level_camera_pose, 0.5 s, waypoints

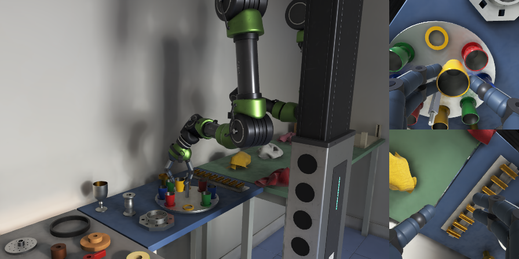R 211 407 1671, 0 100 0, -2 0 -100, 47, tips 0 -33 146, 12 31 147, -12 31 147. L -53 494 1322, -1 100 4, -100 -1 3, 31, tips 0 25 145, 12 -23 147, -12 -23 146. Base. Camera 1410, 0 21 98, 100 -1 0
R553602668500600500498500400047t500500500i500500500m500500500 L487623581499600504400499503031t500500500i500500500m500500500 B500500500

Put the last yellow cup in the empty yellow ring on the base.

L495635572501600501400501505016t500492498i500507498m500508498
